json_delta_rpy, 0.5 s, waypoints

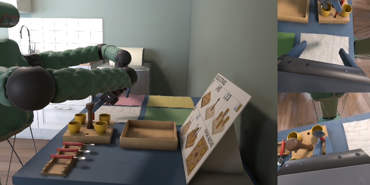R 550 -10 90, -70 -11 -71, -16 99 0, 11. L 592 182 119, -2 -57 -82, -100 4 0, 109. Base. Camera 976 -1058 419, -20 95 -22, 98 21 2

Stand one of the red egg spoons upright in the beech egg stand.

{"right": {"position": {"x": 0.7, "y": -1.1, "z": -2.1}, "grip": 0.06}, "left": {"position": {"x": -0.3, "y": -0.2, "z": 0.2}, "rotation": {"roll": 0.1, "pitch": -0.1, "yaw": 0.1}, "grip": 1.00}, "base": {"forward": 0.1, "left": 0.5, "turn_left": 0.0}}
